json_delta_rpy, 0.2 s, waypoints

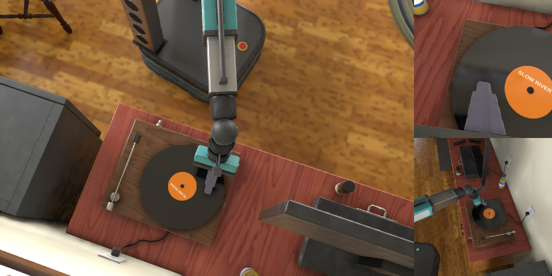R 465 -665 92, 14 -50 -86, -96 -27 0, 0. Camera 530 -790 1410, -12 20 -97, 84 54 1

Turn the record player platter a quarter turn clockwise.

{"arm": {"position": {"x": -0.1, "y": -0.1, "z": 0.9}, "rotation": {"roll": 0.2, "pitch": 0.2, "yaw": 0.0}}}
